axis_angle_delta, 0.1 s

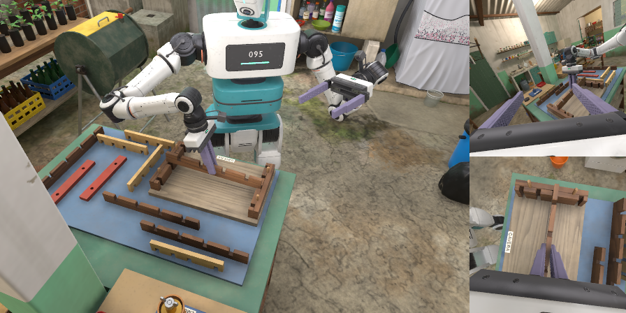R 403 -180 961, 12 23 -97, 88 -47 0, 11. L 389 148 1172, 42 -90 -14, -90 -39 -19, 128. Base. Camera 1139 -240 1701, -72 13 -68, 16 99 2

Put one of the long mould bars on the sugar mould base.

right position: 0.1 0.2 -0.5; rotation: 0.93 -0.36 0.04 0.5; gripper: 0.0
left position: 0.0 0.0 0.0
